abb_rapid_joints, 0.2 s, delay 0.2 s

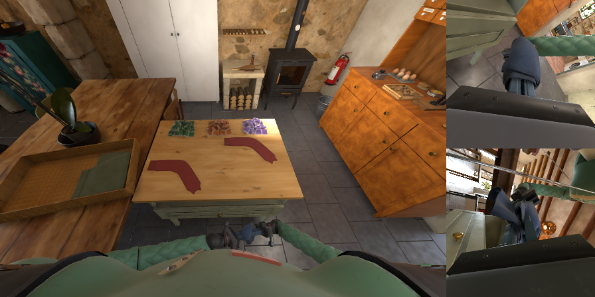R joints 3 31 -54 60 147 -96 94, 326 -164 593, -26 90 36, -46 -44 77, 16. L joints 7 30 -79 94 -145 -2 -165, 318 -132 611, 25 -89 -37, -72 -43 54, 4. Torso joints 853. Base. Head 0 50. Camera 133 -2 1608, 64 0 -77, 0 -100 0
T_ROB_R: MoveAbsJ [2.7,30.6,-53.9,59.6,147.1,-95.9,94.2], vmax, fine, tool0;
T_ROB_R: g_MoveTo 15.5;
T_ROB_L: MoveAbsJ [7.3,29.9,-79.2,94.3,-145.4,-2.0,-165.1], vmax, fine, tool0;
T_ROB_L: g_MoveTo 3.6;
Set_torso [853.3];
Set_base [0.0,0.0,0.0];
Set_head [-0.1,49.9];

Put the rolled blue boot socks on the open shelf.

T_ROB_R: MoveAbsJ [2.7,30.5,-54.0,59.9,147.1,-95.4,94.6], vmax, fine, tool0;
T_ROB_R: g_MoveTo 8.5;
T_ROB_L: MoveAbsJ [8.6,30.6,-81.0,94.6,-143.4,-3.6,-162.6], vmax, fine, tool0;
T_ROB_L: g_MoveTo 18.6;
Set_base [0.1,0.0,0.0];
